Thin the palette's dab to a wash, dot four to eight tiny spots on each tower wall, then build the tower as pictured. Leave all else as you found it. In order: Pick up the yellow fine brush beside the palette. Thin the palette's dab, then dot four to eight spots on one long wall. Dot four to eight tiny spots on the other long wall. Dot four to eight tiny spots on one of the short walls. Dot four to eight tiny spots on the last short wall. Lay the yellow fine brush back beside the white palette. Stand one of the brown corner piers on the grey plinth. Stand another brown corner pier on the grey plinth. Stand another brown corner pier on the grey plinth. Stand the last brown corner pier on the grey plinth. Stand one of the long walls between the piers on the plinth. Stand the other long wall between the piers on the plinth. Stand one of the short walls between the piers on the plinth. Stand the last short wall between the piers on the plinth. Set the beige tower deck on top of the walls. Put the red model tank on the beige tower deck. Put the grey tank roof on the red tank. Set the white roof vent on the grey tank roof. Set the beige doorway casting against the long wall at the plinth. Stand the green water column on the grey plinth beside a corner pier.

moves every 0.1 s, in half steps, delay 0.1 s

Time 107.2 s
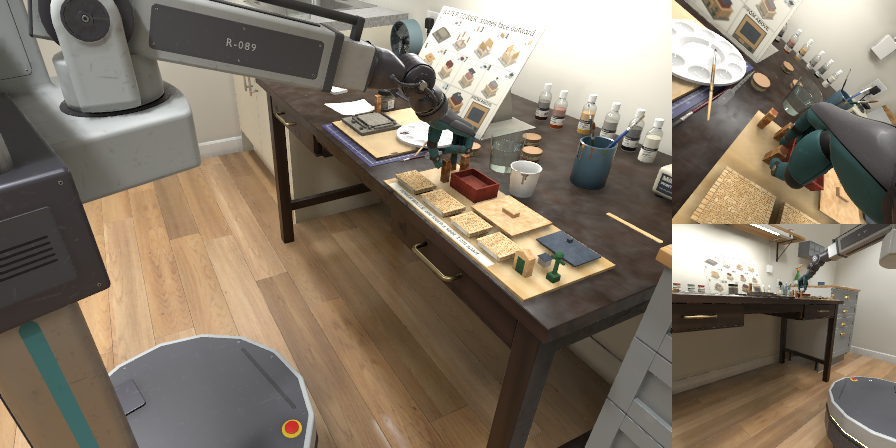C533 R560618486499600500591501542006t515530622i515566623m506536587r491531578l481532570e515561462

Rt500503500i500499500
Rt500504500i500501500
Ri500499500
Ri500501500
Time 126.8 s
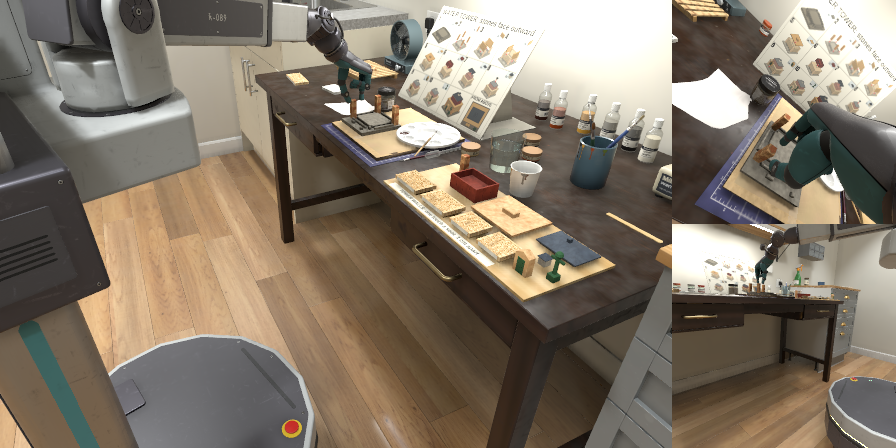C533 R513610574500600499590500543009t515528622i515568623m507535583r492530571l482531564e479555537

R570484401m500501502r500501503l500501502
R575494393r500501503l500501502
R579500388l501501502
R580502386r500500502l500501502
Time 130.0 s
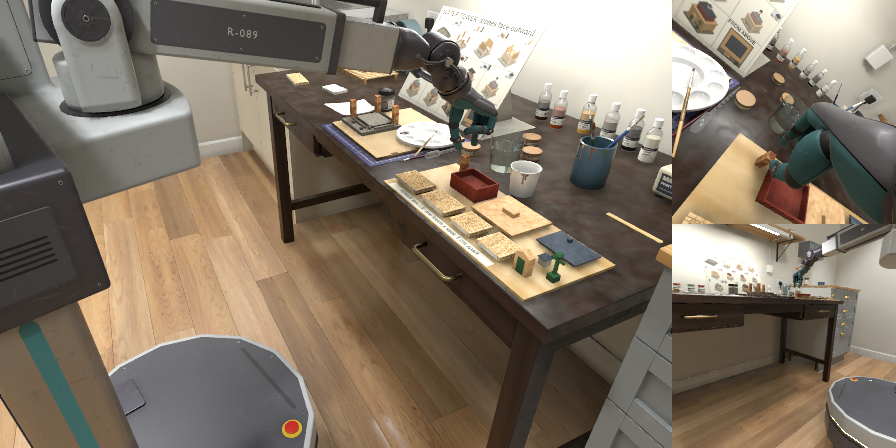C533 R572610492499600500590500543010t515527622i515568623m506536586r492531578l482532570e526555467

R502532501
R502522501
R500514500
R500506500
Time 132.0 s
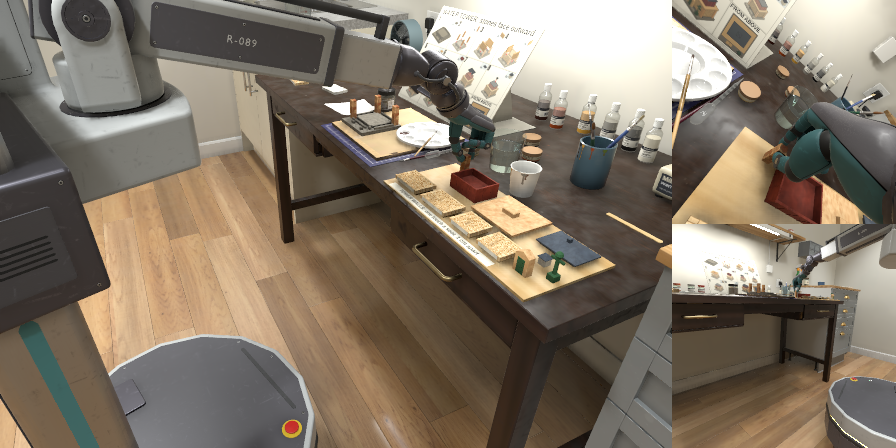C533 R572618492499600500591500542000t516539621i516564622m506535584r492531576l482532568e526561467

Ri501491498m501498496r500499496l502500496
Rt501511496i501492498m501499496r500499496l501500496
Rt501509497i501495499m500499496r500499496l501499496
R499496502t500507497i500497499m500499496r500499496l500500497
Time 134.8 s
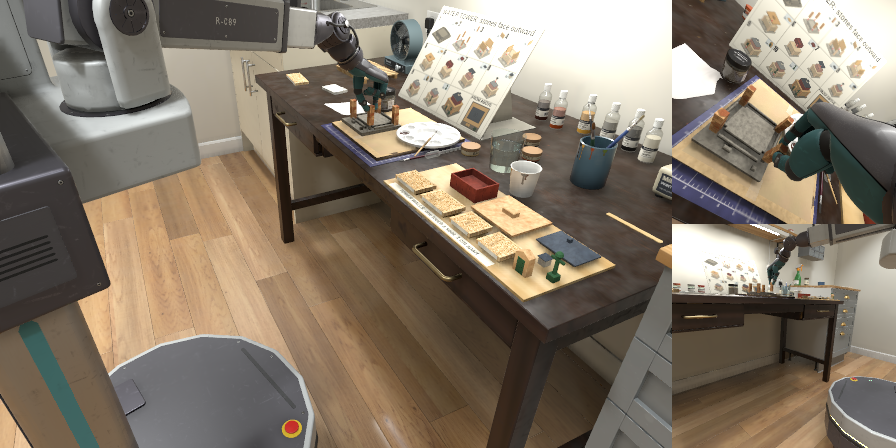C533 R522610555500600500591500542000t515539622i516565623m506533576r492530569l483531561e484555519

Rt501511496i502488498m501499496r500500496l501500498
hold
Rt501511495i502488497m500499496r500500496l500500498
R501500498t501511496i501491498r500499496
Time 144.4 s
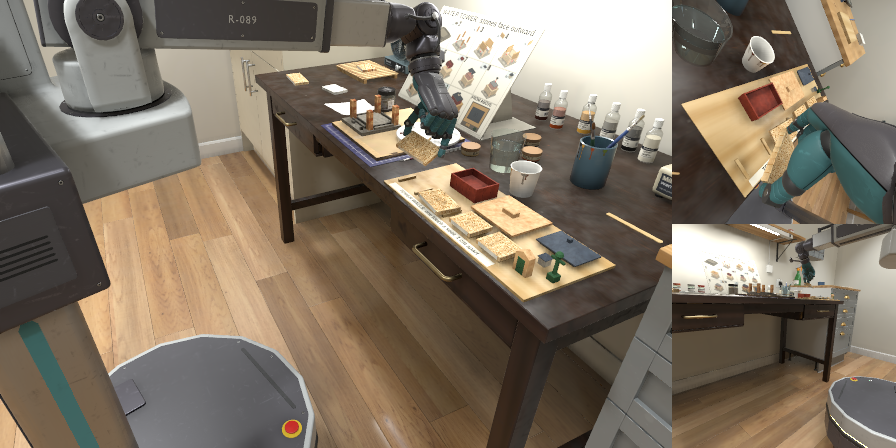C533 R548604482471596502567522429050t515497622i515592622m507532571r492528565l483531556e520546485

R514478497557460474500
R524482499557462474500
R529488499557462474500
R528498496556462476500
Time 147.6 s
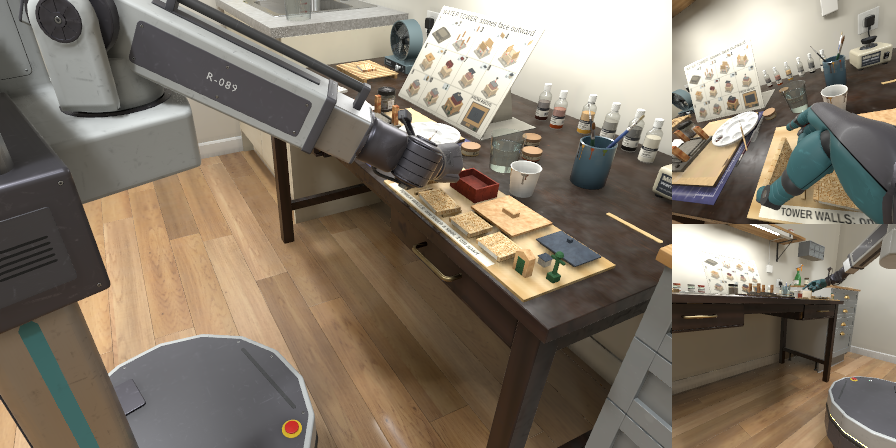C533 R549613478475553581596500529059t516493622i516600620m507535580r491530573l483531563e513578428

R503490499m500501504
R502496501l500501504
Rr500501501
Rm500500501l500501502
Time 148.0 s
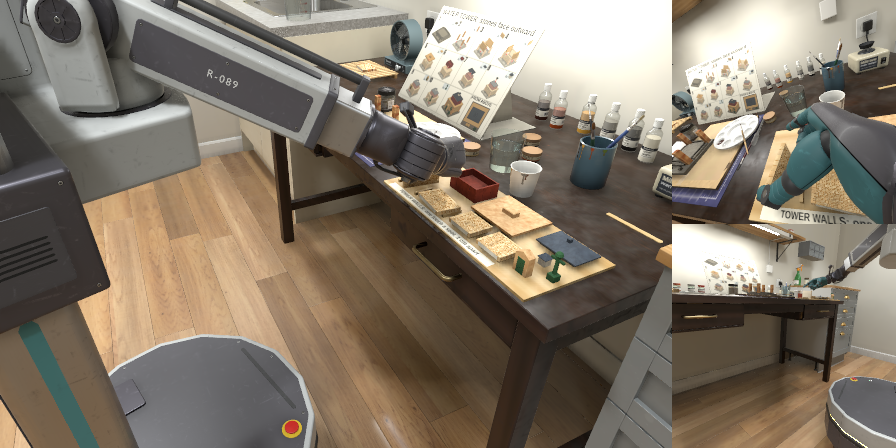C533 R549610477475553581596500529059t516494622i516600620m506536586r492531577l482532569e513576427

hold
hold
hold
R501502503
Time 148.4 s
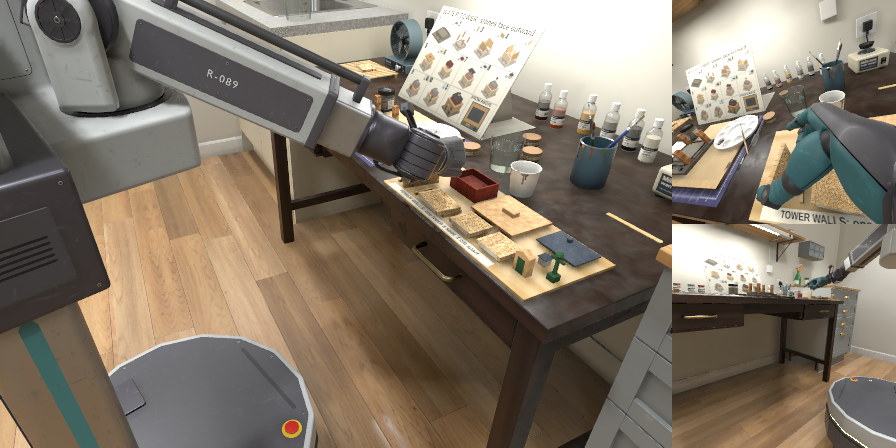C533 R549610477475553581596500529059t516494622i516600620m506536587r492532578l482533570e513576427

hold
hold
hold
R501498503497494497500t499503500i499497501
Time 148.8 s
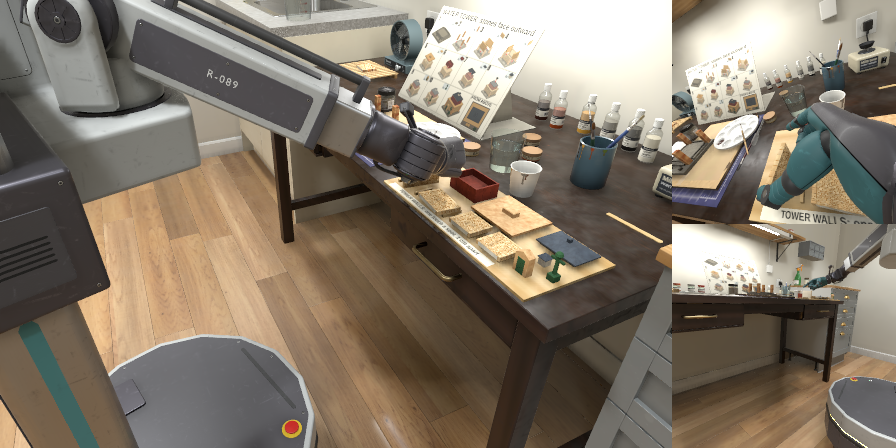C533 R549610478475553581596500529059t516494622i516600620m506536587r492532578l482533570e513576427

R501496503495486491500t499506500i499494502
R502494505492478484500t500509500i500491502
R503494508488470478500t500511500i500490502
R502494510486460472500t500511500i500490502
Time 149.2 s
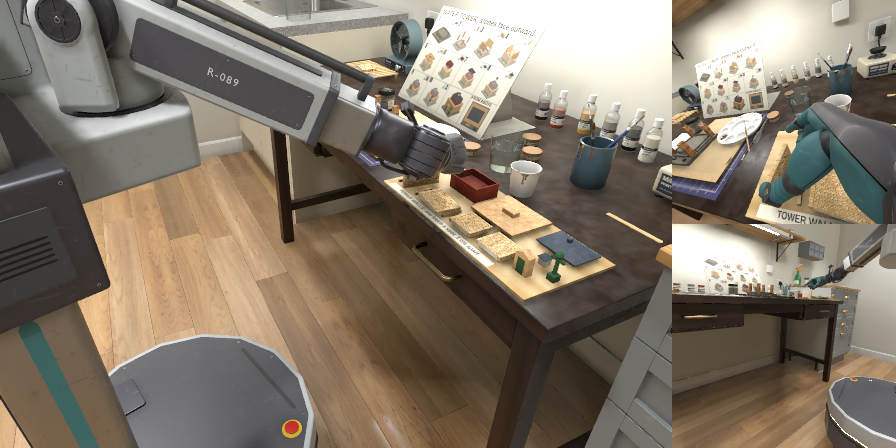C533 R549610478472557577593495538051t515500622i515594621m506536587r492532578l482533570e516575427

R502494510483454469500t500510500i500492501
R502496512481452468500t500507500i500492501
R502496512481450468500t500506500i500491500
R500498511482450466500t500505500i500490500
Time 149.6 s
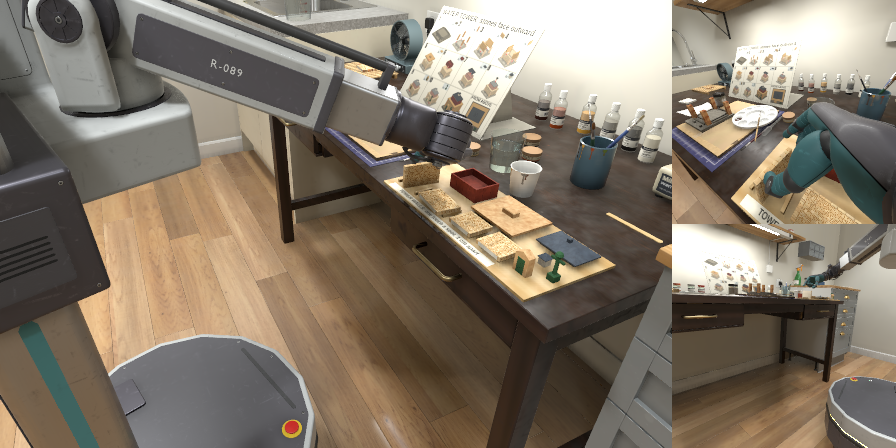C533 R549609479465573559574483565033t515512622i515583623m506536587r492532578l482533571e525571429

R500498511482450466500t500505500i500490500
R498498510482452466500t500506500i500490500
R497498512481452468500t500507500i500495500
R497498512481450468500t500507500i500496500
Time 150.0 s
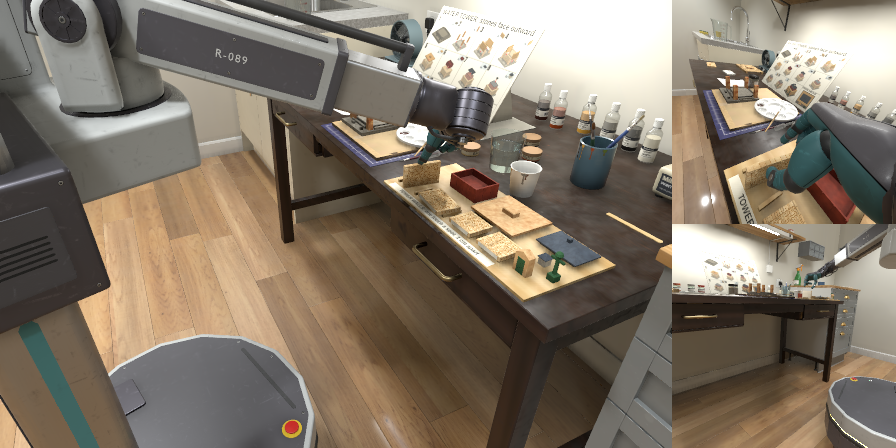C533 R549609480468588536541479589020t515518622i515571623m506536587r492532578l482533571e533565435

R497500512481450468500t500504500
R497500512483452467500t500504500
R495500511483452467500t500503499i500497500
R496500509484458472500t501508498i501492499m500499498r500499497l501499498
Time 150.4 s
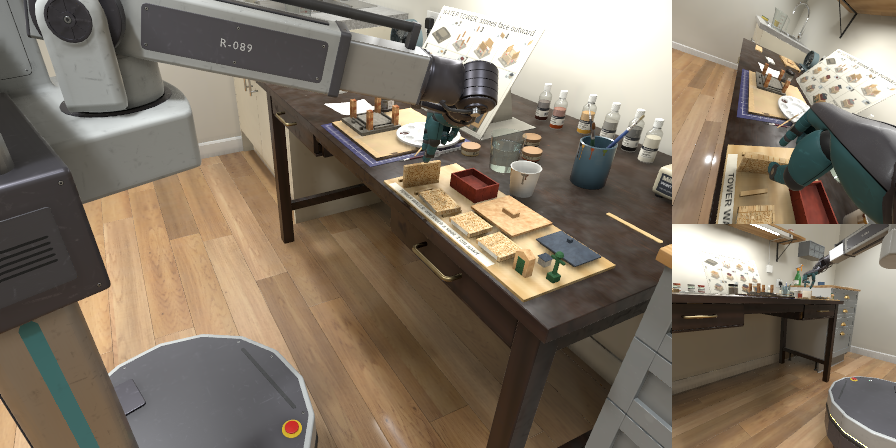C533 R548609482481597514502486599012t515525622i515567623m506536587r492532578l482533571e536559443

R497500507486464477500t500502500i500501500m500501500r499500500l501500500
R498500504490474483500i499503500m500501500
R498500504494482489500m500500501r500500501
R499500502496492494500l500500501
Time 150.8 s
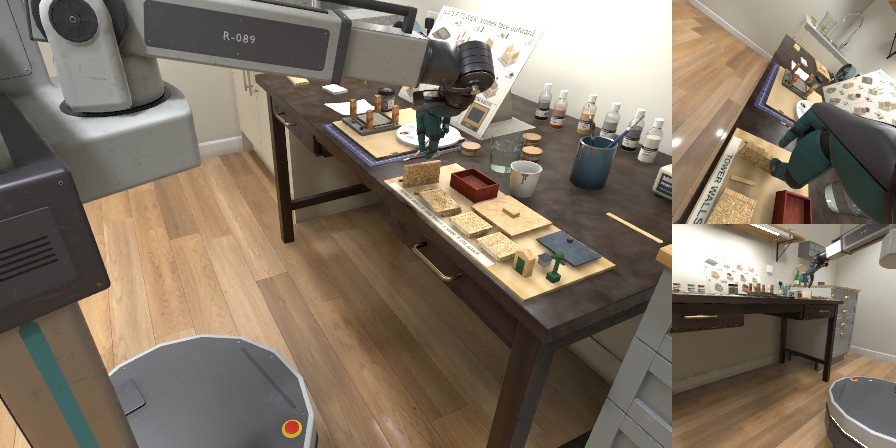C533 R548609483497600501474498597008t516529622i516565623m506537586r491531578l482532570e536555450

hold
hold
R502502501500500500500
hold
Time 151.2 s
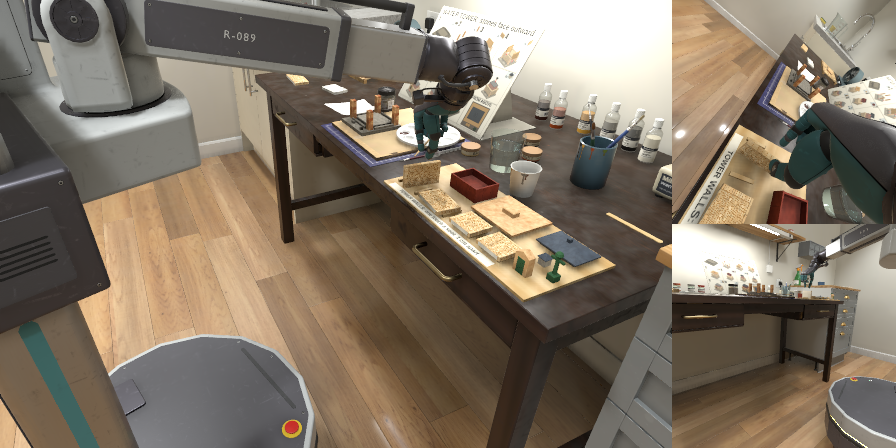C533 R548609483500600500471500596009t515528622i515567623m506536587r491531579l482532570e535554452

hold
hold
R500506500
R500512500
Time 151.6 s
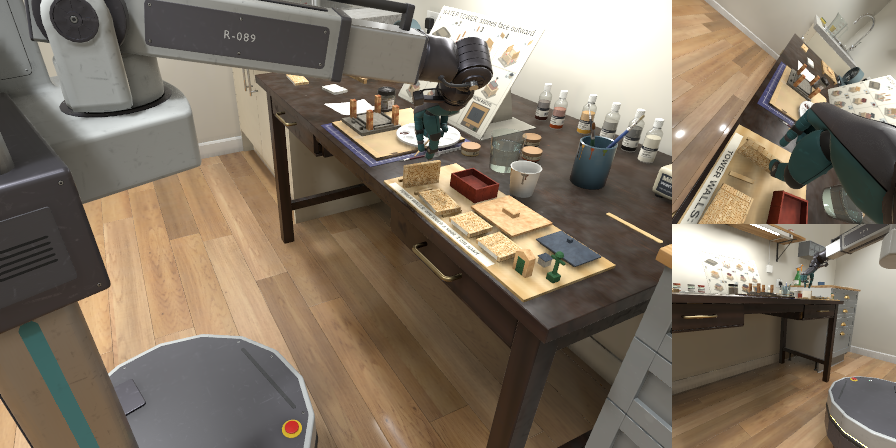C533 R548609483500600500471500596009t515528622i515567623m506536587r491531579l482532570e535554452

R498522499499500502500
R498530499
R498532499499502502500
R500528500
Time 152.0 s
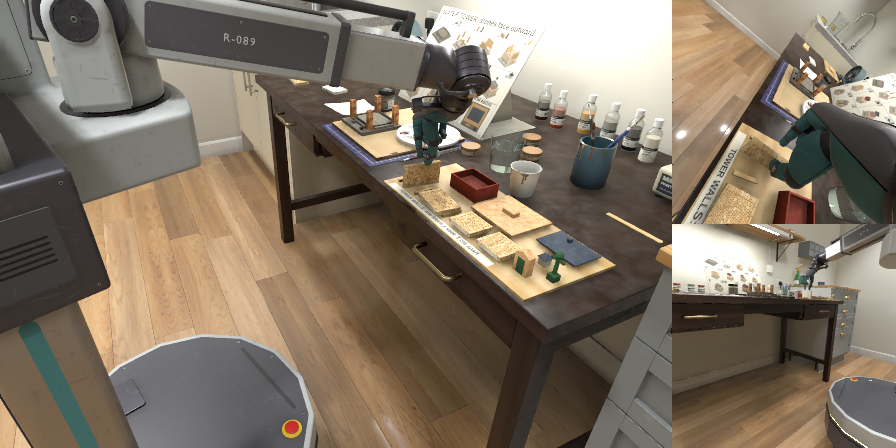C533 R547614482499600499471500596009t515528622i515567623m506536587r491531579l482532570e535558452

R500518500
R500512500
hold
R502502501
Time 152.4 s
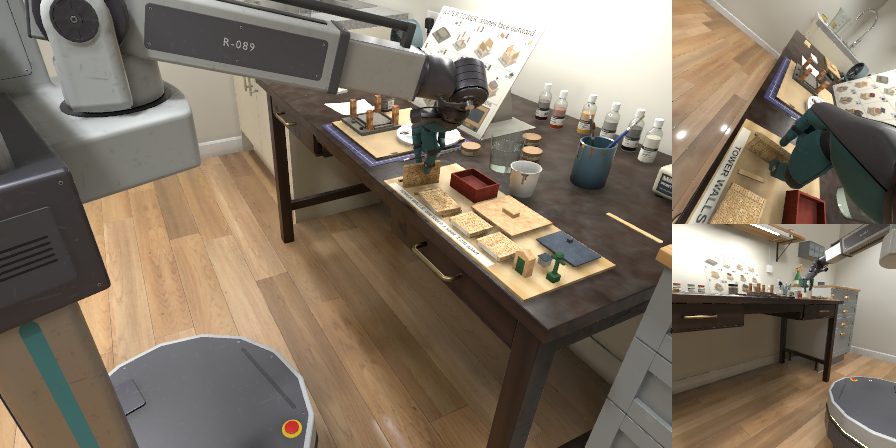C533 R547618482499600499472500596009t515528622i515567623m506536587r491531579l482532570e535562451

hold
hold
Rt500503500i500502501
Rt500506500i500499500
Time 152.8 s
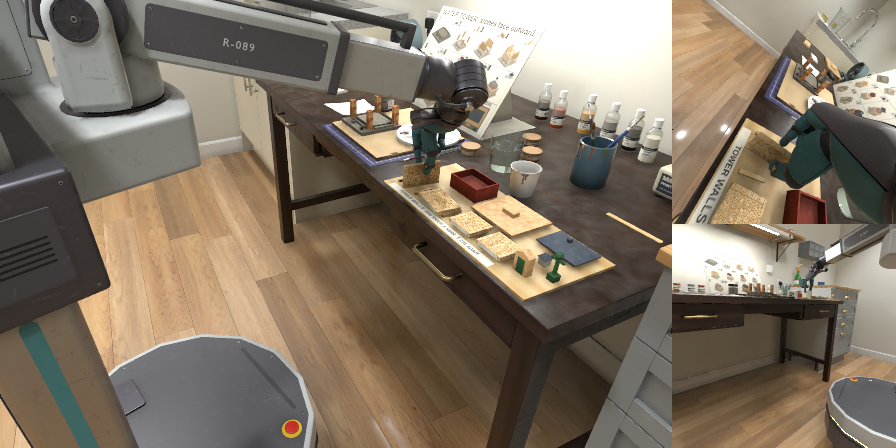C533 R547618482499600499472500596009t515528622i515567623m506536587r491531579l482532570e535562451

Ri500497500
Rt500505500i501496500
Rt499505500i500497500
Ri501496500
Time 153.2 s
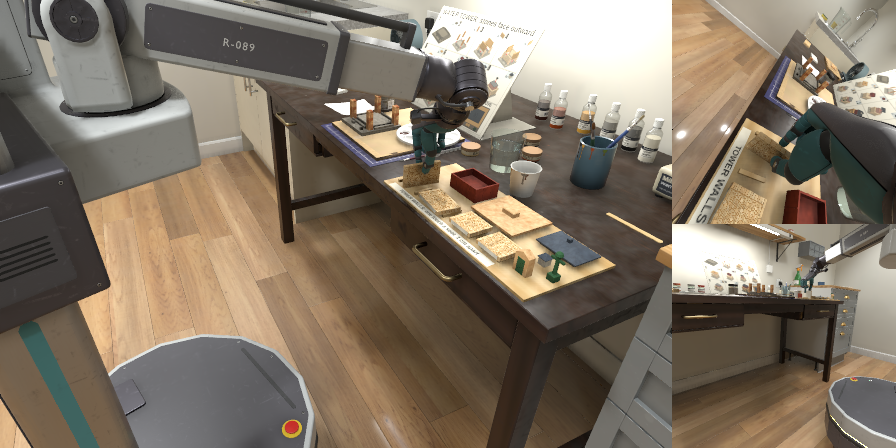C533 R547618482499600499472500596002t516534622i515565623m506536587r491531579l482532570e535562451

Rt500504499i501495499
Rt500503500
Rt500502500i500497499
Rt500499500i499503501
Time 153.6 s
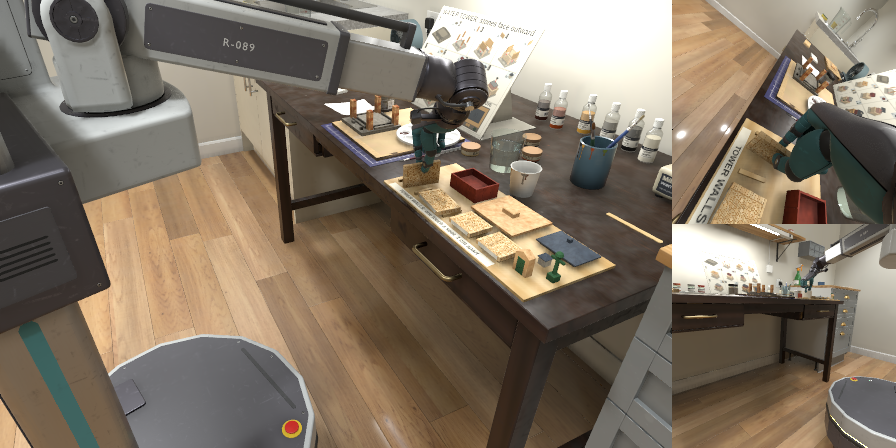C533 R547618482499600499472500596000t515538622i516560622m506536587r491531579l482532570e535562451

Rt500503499i499506501
Rt501510496i500498500m500499497r500499497l501500498
Rt502518493i502487497m500498496r500499496l502499496
Rt500499500i500499500m500500501r500501500l500500501
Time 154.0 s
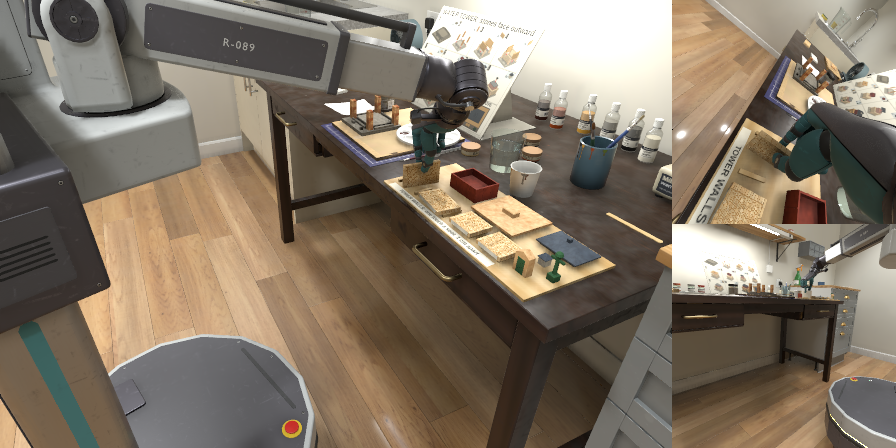C533 R547618482499600499472500596000t515540622i516563622m506536587r491531578l482532570e535562451

Rt500501499i501497499m500500501r500500501l500501502
Rt501509497i502491498m500499497r500500498l501500500
Rt502517492i503484495m500498496r500499496l502499496
Rt502517492m500498496r500499496l502499496
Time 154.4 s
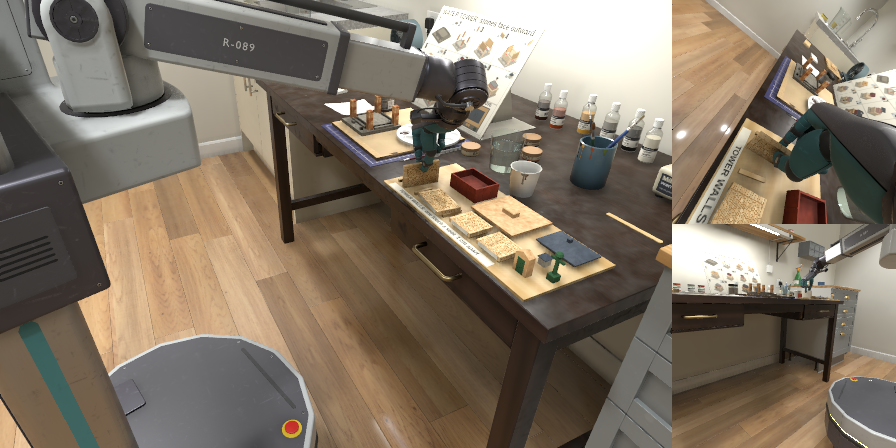C533 R547618482499600499472500596000t516540621i517560622m506536586r492531577l482532569e535562451

Rt502517492i502484495m500498496r500499496l502499496
Rt502517493m500498496r500499496l501499496
Rt502516493m501498496r500499496l501499496
R500494504m501499496r500499496l501500497
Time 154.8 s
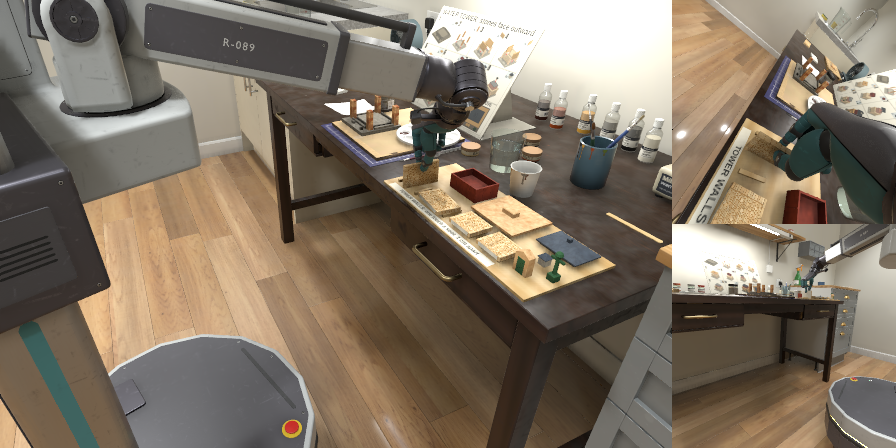C533 R547618482499600499472500596000t516541621i517559622m506535582r492530573l484530564e535562451

R498486510500504500500m501499496r500499496l501500497
R490476528498514499500
R483468551499524497500i501485495m500499496r500499496l500500498
R470462581500538496500
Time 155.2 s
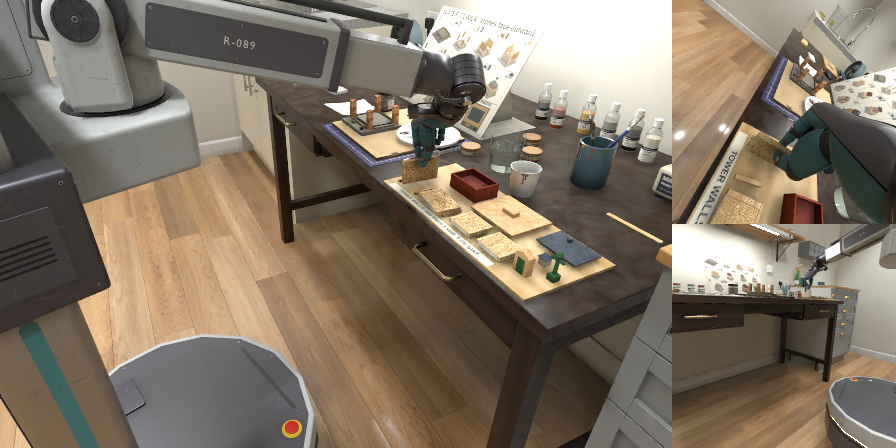C533 R546615485499600499476501597000t516541621i517559622m507534579r492529569l484530559e533559453

R462460606498550495500t502516493m500499496r500500496l500501499
R456462620498558495500m500499496l500501499
R454464630499562493500
R453464632499564493500t503517493m500499496r500500497
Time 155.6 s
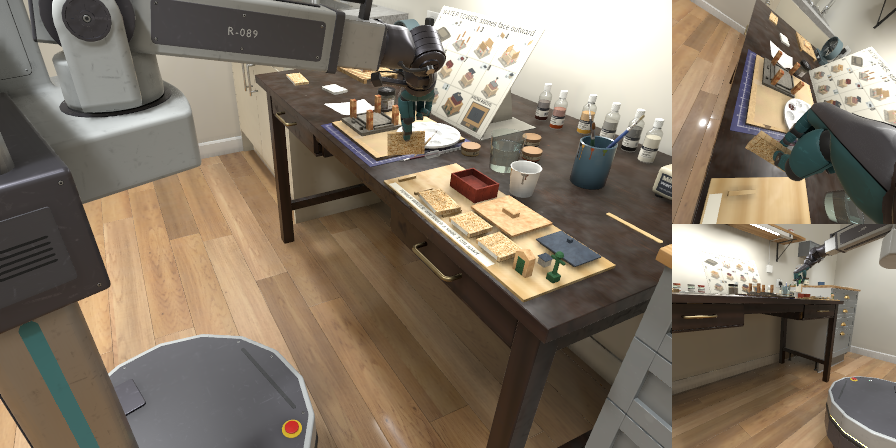C533 R539608505502600496509504600000t516541621i516559622m507533575r492528566l483531557e517552469

R453466632499564493500m500499496
R454466635499564491500
R454470635501562492500
R453476634500562494500
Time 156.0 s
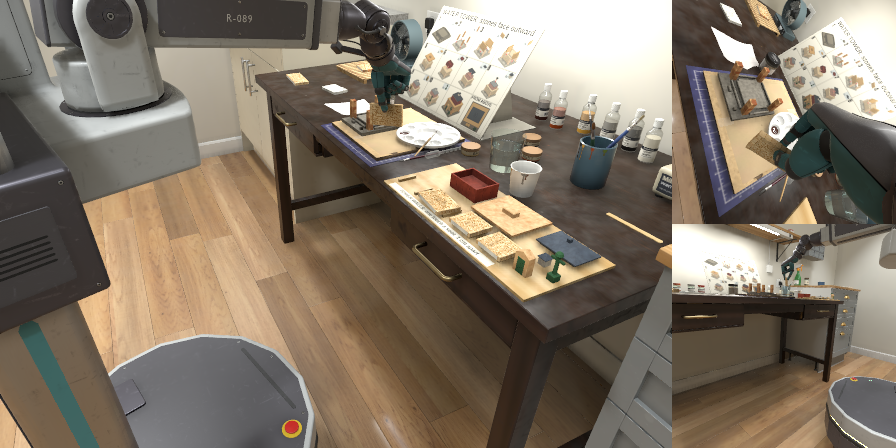C533 R529600532504600492553504585000t516542621i516560622m507532571r492528564l483531556e497545494

R457482629499562493500
R464492613499554493500
R471502590500544496500
R482508558502528496500
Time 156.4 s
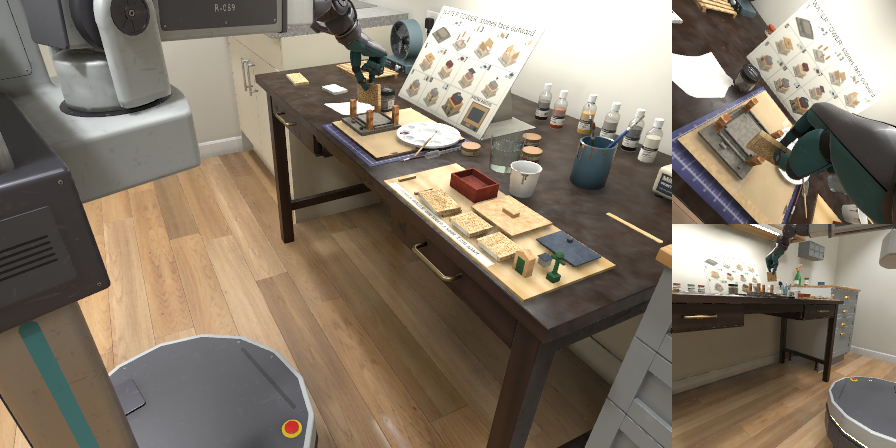C533 R519597558506599489583502555000t516542621i516560622m507532571r492528564l483531556e483543524

R491510531501516498500
R497506512
hold
hold
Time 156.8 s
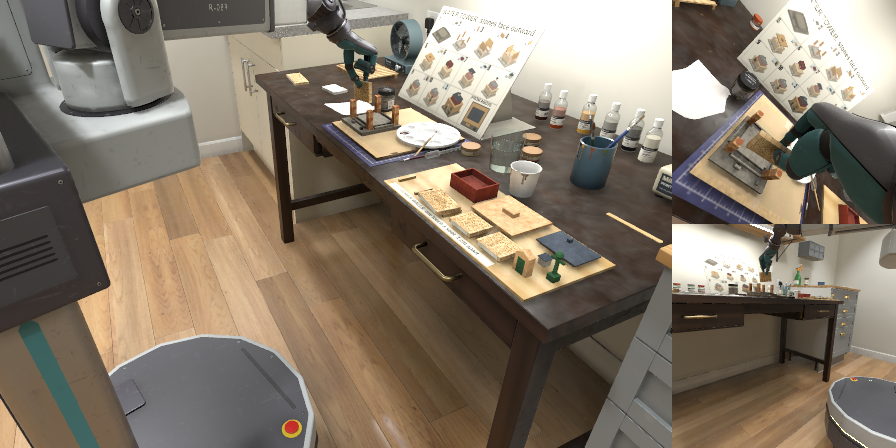C533 R516598567506599488590500543000t516542621i516560622m507532571r492528564l483531556e479545535

hold
hold
R503500499500502500500
R501502498
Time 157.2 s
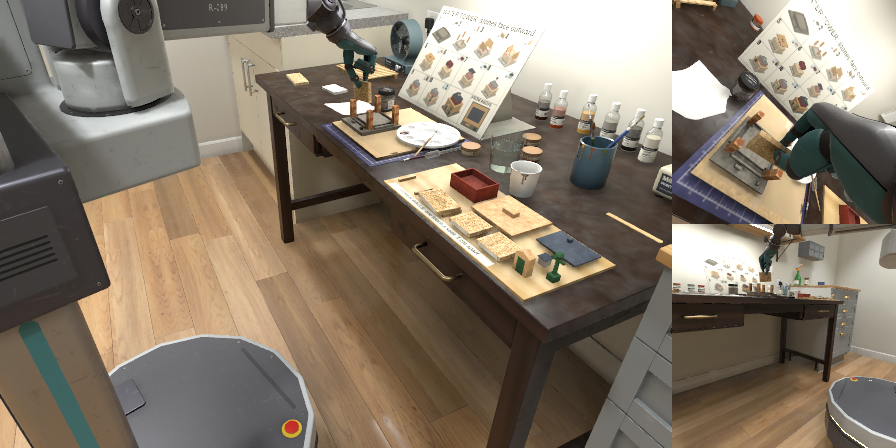C533 R516598567506599488590500543000t516542621i516560622m507532571r492528564l483531556e479545535

R497504497503502499500
R495506496506504496500
R497510497
R499514497
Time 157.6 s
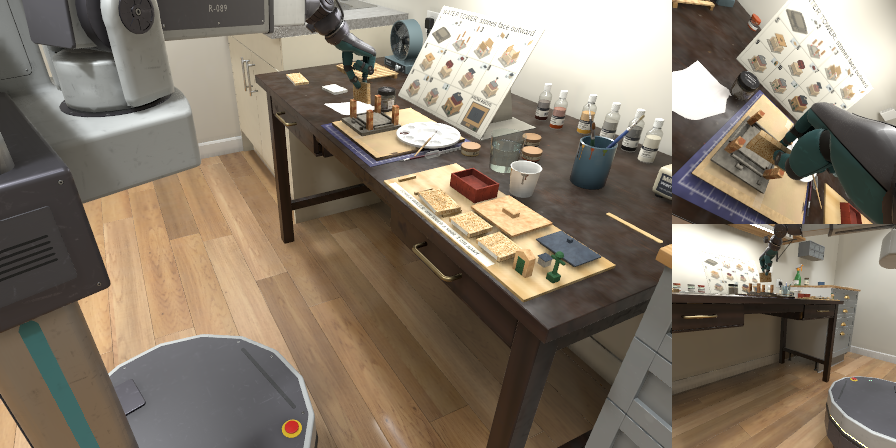C533 R516599567507599490591498541000t516542621i516560622m507532571r492528564l483531556e477546534

R503512499
R502508501
R501504503
R500502504
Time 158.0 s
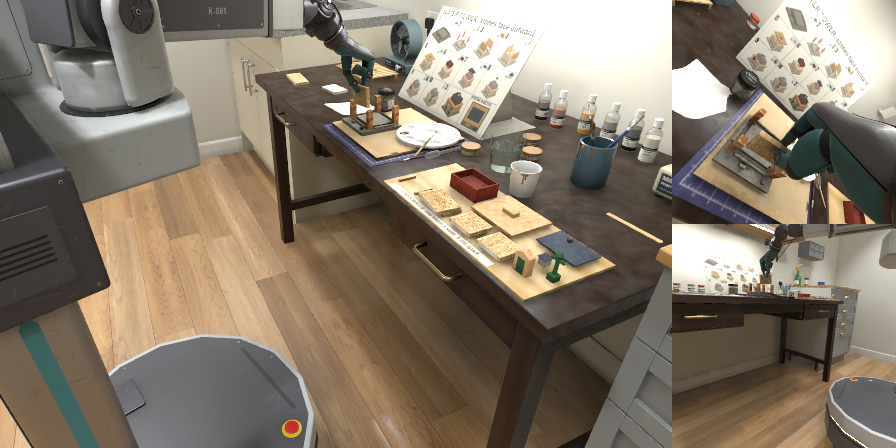C533 R515601567507599490591497540000t516542621i516560622m507532571r492528564l483531556e477548534

R502502501507500503500
R504506495513500505500
R505510489517500507500
R506514490517500507500
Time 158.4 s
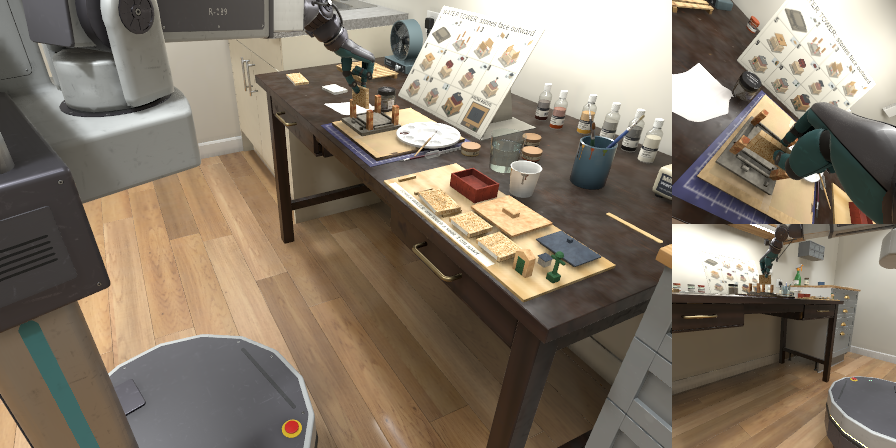C533 R515602567506600495591497540000t516542621i516560622m507532571r492528564l483531556e477549532

R506518492
R504524495
R501528498
R502528501
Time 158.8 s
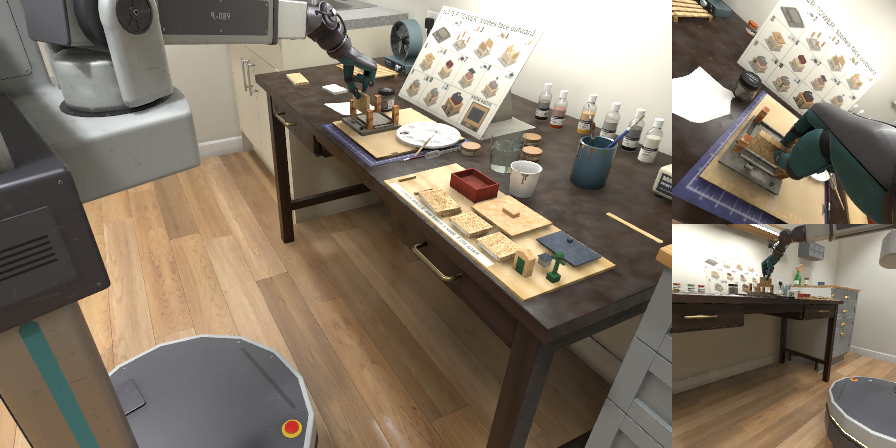C533 R516606566503600502592497540000t516542621i516560622m507532571r492528564l483531556e479552528

R503522499
R503516499
hold
hold
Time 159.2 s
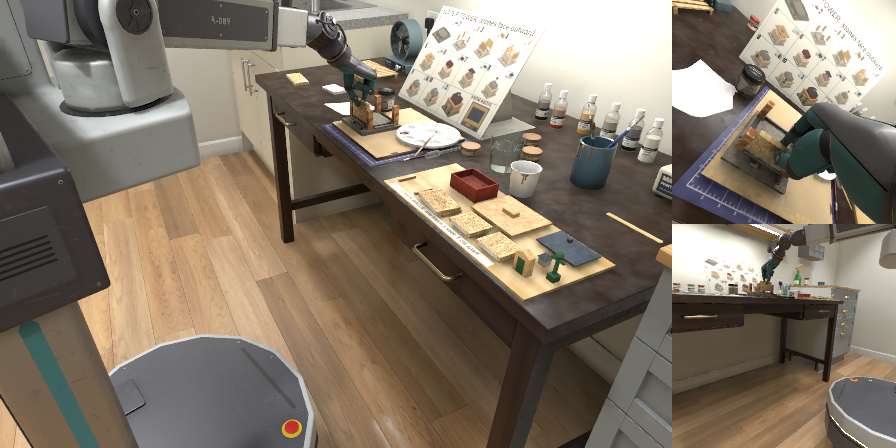C533 R516611566503600502592497540000t516542621i516560622m507532571r492528564l483531556e479557528

hold
hold
hold
hold
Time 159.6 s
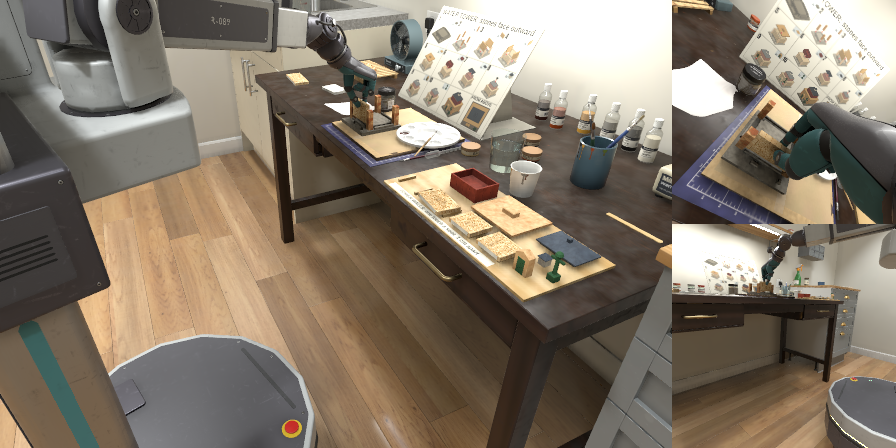C533 R516611566503600502592497540000t516542621i516560622m507532571r492528564l483531556e479557528

hold
hold
R502500496
hold
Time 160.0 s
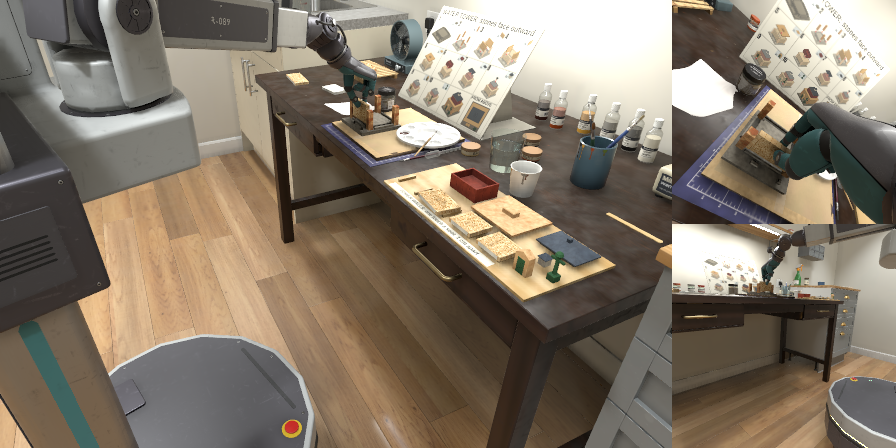C533 R516611566503600502592497540000t516542621i516560622m507532571r492528564l483531556e479557528

R503498499
hold
R502500501
R501502498503500499500
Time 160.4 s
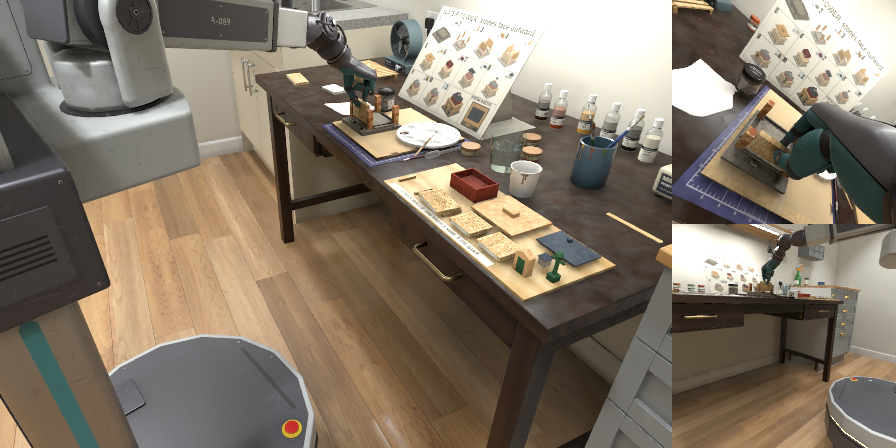C533 R516611565503600502592497540000t516542621i516560622m507532571r492528564l483531556e479557528

R501504498504500495500
R501508498503500493500
R500510500503500493500
R503510499
